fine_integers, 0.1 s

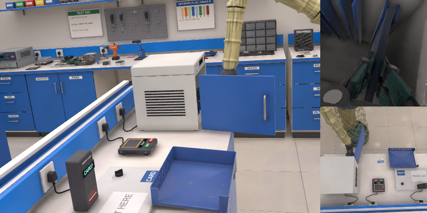R 719 -623 153, 64 -61 -46, 69 73 -1, 12. Camera 1772 966 690, -47 -84 -28, -86 51 -9
71878,-62281,15258,7645,19402,-4733,1194

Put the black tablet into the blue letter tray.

68709,-59413,17591,7626,19365,-4961,33
